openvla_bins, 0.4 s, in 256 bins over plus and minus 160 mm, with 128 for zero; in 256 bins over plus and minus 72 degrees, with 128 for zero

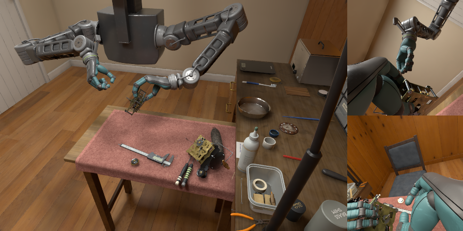R -250 -122 900, 78 59 23, -29 65 -70, 8, tips 18 31 106, 18 63 108, 6 43 74, -10 40 66. L -141 -79 910, -68 72 18, 73 62 30, 22, tips 15 -26 124, 21 -62 125, 4 -64 125, -12 -63 122. Camera 1388, 0 -80 -61

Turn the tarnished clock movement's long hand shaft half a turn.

135 133 130 128 128 128 20 128 128 128 128 128 128 128 128 128 128 128 128 126 119 135 126 134 136 18 128 128 128 128 128 128 128 128 128 128 128 128
